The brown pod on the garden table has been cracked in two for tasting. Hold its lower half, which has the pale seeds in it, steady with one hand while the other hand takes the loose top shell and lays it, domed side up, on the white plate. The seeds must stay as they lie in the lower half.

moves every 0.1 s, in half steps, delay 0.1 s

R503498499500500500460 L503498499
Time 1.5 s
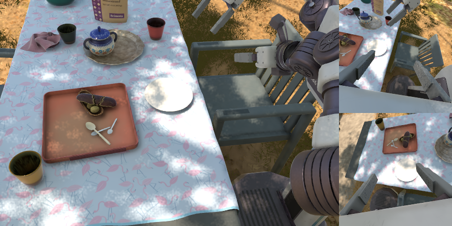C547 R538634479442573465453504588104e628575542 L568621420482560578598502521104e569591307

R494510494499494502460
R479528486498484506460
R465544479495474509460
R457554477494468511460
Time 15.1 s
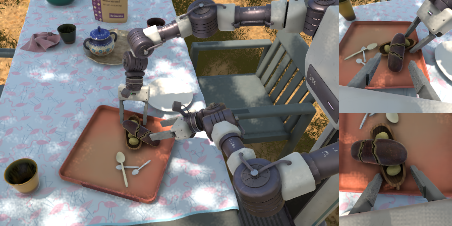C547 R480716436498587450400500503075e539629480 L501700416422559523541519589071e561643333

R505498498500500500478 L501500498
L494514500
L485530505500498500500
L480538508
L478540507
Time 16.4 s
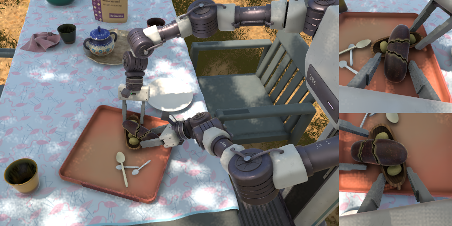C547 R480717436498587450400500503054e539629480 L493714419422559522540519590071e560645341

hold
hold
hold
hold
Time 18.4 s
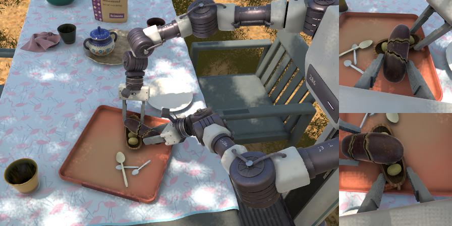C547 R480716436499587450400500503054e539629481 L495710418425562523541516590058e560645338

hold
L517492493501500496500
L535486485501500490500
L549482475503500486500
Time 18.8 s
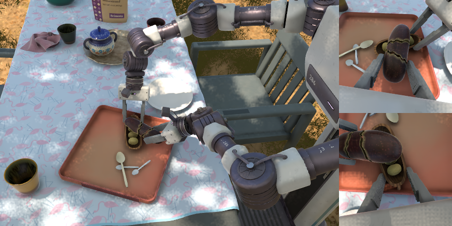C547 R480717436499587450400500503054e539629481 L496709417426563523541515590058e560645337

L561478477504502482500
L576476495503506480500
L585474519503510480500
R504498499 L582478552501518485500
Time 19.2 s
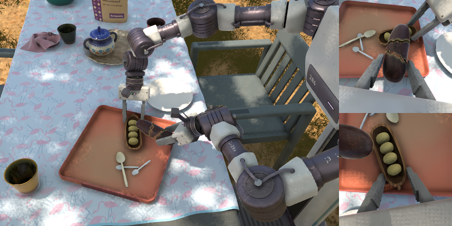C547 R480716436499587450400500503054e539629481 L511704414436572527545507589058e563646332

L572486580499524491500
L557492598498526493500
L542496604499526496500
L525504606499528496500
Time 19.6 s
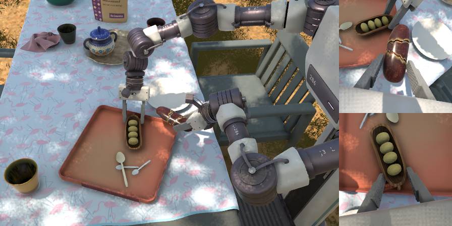C547 R480717436499587450400500503054e539629481 L524702432447577536560504580058e559646346

L509510607501528496500
L490516600501526496500
L477520596501524498500
L470518585501520498500
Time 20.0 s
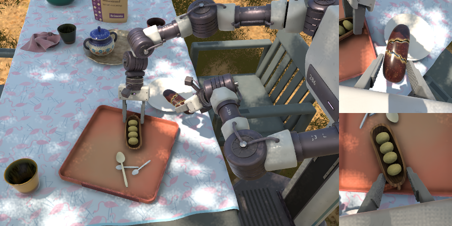C547 R480717436499587450400500503054e539629481 L525704452456578544573502568058e558645358

L472518575503518499500
L478514558503516499500
L483510543502512501500
L490504522500506500500
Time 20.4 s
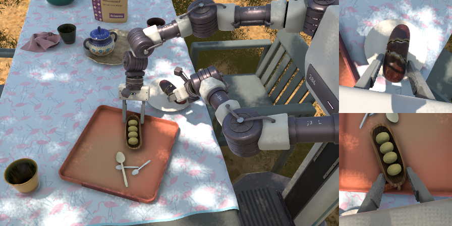C547 R480717436499587450400500503054e539629481 L519709469465579550582500557058e559643372

hold
L501496498
hold
L503500499
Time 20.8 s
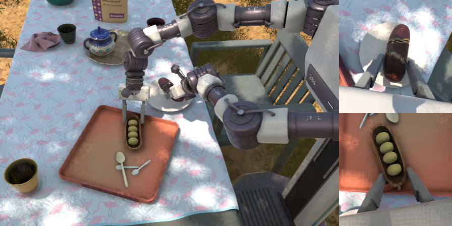C547 R480717436499587450400500503054e539629481 L517710472466579551584500555058e560642376

L503518499
L501534496
L501534496
L502526494
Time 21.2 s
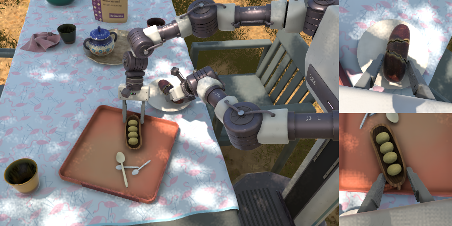C547 R480717436499587450400500503054e539629481 L517714472466579551584500555058e561644377

L503514497
hold
hold
R505498498500500500520 L503500497500500500516
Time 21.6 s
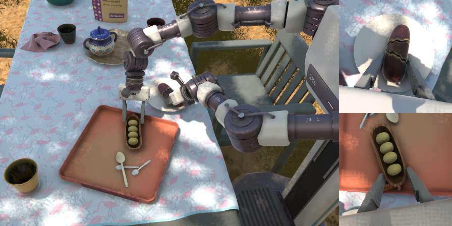C547 R480716436498587450400500503054e539629481 L517717471466579551583500555058e561646377

L503498497
L501494498
L503492499
L507478492
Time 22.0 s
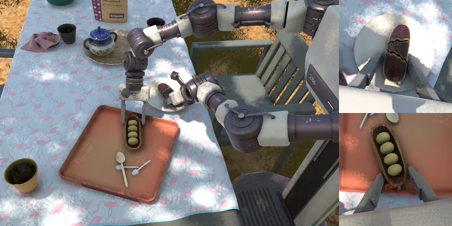C547 R480717436499587450400500503067e539629480 L517717471466579551583500555074e561646376

L510458484
L514436477
R505494498 L521420471
L524408466
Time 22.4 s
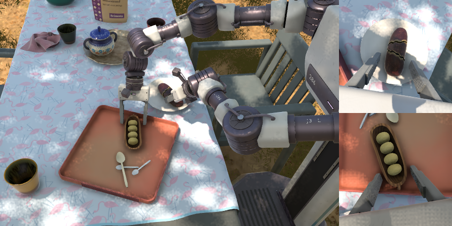C547 R480717436499587450400500503074e539629480 L519709469466579551583500555074e559643372

R504492499 L525402458
R505476504500502500500 L529410442
R506454506502502501500 L528426425
R510432501504502499500 L526446407499490497500
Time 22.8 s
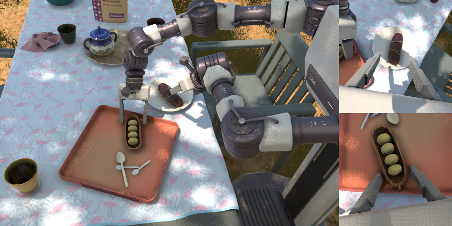C547 R480714436499587450400500503074e539628482 L524690460466579551583500555074e555634362

R516420484504504499500 L522466395499480497500
R528432455507506498500 L520482388499478497500e499460419
R540454427510508497500 L518490388497480497500e500444415
R545472408511510498500 L519492384497480497500e507448418
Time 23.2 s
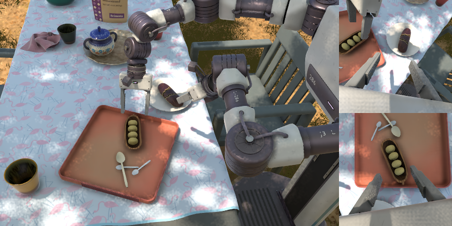C547 R483700433497588453400500506074e540620489 L528682439461579547577500564074e554628345

R545482401511510500500 L520494382497480497500e514460416
R545488401509508499500 L521496386499480497500e520456414
R547490402509508499500 L521494386499482497500e527456410
R547490402509508499500 L521492386499482497500e535472411
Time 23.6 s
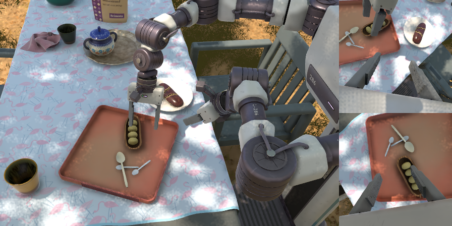C547 R493696410495592462401501514074e537619479 L533680411455580539565499576074e558615322

R546490404509508499500 L521494386497480497500e538480414
R545492401511508498500 L519494384497480497500e549466413
R546500404513510498500 L521494385497482497500e557468410
R538522416511510500500 L522494387499482497500e568484409
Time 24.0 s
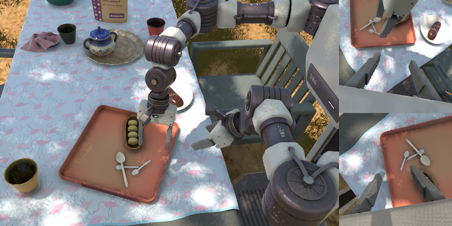C547 R502694391494595468402501520074e535618466 L536679390452581533555500583074e565610308

R531538430507506498500 L520490388498480499500
R518554460504504499500 L520494393498482499500
R503552484502502501500 L518494398497482497500
R502534501 L515494414497484497500
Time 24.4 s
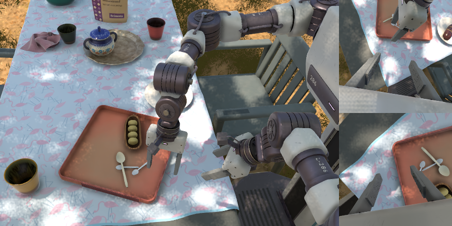C547 R508702376493597475403500525074e536621448 L540678365448582525544499590074e581607289

R501510504 L512494434498488499500
L509496463
R501498503500502500500
hold
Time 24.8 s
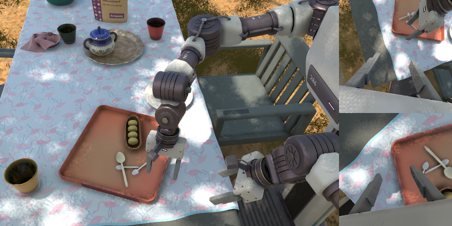C547 R508706376493597475403500525074e536624447 L543677350447583520536500593074e595608279

R501498503500500500500
L501498503
hold
R503498503
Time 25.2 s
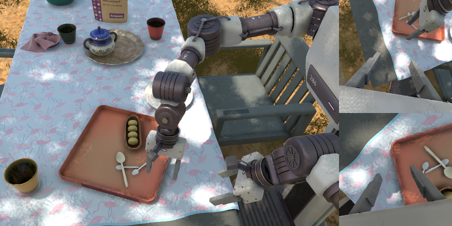C547 R508707376493597475403500526074e536624447 L543677350447583520536500593074e595608279

R501498504 L502498505
hold
R501498504
hold
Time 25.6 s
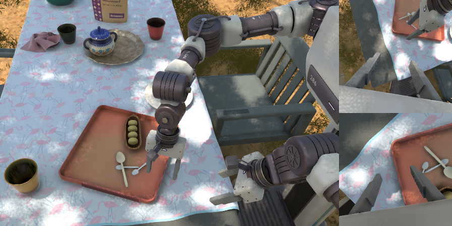C547 R508706376493597475403500526074e536624447 L543677351447583520536500593074e595608280

hold
R502510501500500500460
R501520498500500500460
R501524498500500500460 L501498503
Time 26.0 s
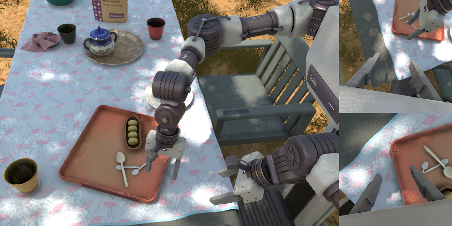C547 R507707376493597475403500526073e536624447 L543677351447583520536500593074e595608280

R501524496499500502460
R501524496499500502465
R501522498
R501522498
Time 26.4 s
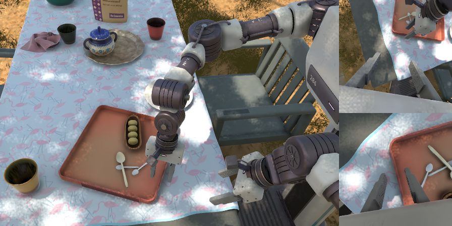C547 R507713375493597475403500526041e537627445 L543677351447583520536500593074e595608280

R501524498
R501524498
R503520499
R503510499
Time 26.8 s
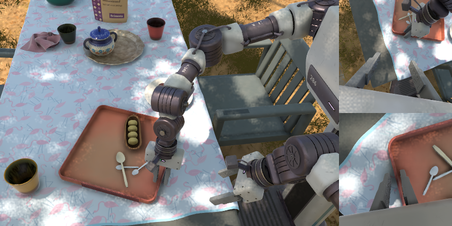C547 R507719374493597475403500526024e538631443 L543677351447583520536500593074e595608280

hold
hold
hold
R501500503500500500476
hold
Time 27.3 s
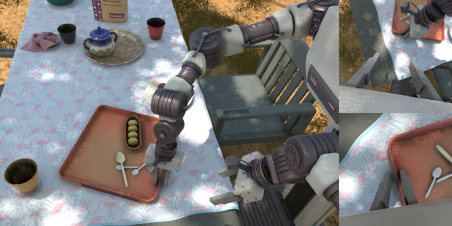C547 R507720374493597475403499526024e539631443 L543677351447583520536500593074e595608280

R503502503
hold
hold
hold
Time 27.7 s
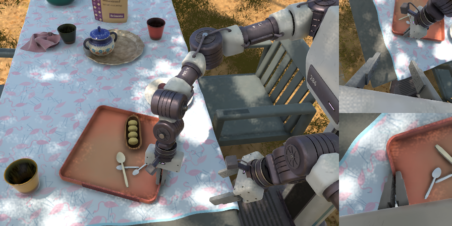C547 R507721374493597475403500525005e539632443 L543677351447583520536500593074e595608280

hold
R499498504500500500500
R495498507500498500500
R489498513500496500500
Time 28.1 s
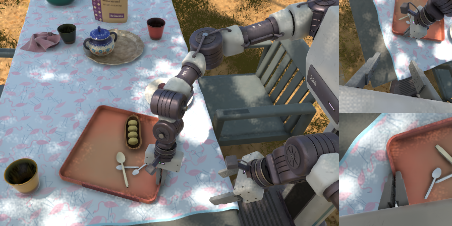C547 R507721374494597475403500525005e539632442 L543677351447583520536500593074e595608280

R483498517500494500500
R480498521500492500500
R477498524500490500500
R471498528499488502500
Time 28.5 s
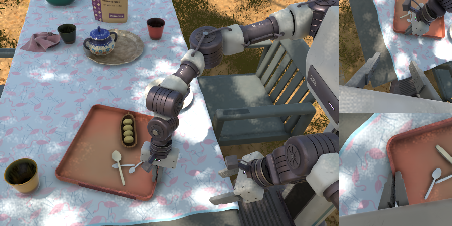C547 R503721377495597475402500521005e538631443 L543677351447583520536500593074e595608280

R467498533499486502500
R462498537500484500500
R460498543500484500500
R461498552499484502500
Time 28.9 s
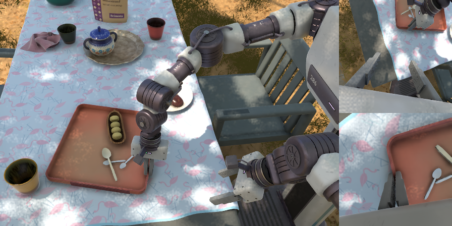C547 R496721384498597475401500510005e538629442 L543677351447583520536500593074e595608280

R464498561499482502500
R470498568499482502500
R476498570500484500500
R483498574500486500500
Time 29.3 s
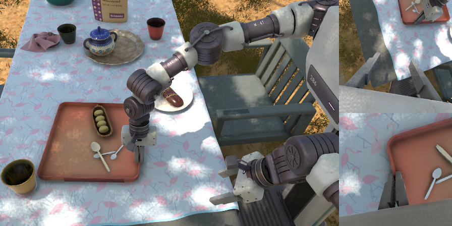C547 R488721396501597474400500496005e538628442 L543677351447583520536500593074e595608280

R488498576500486500500
R492498571500488500500
R496498566500490500500
R499498559500492500500
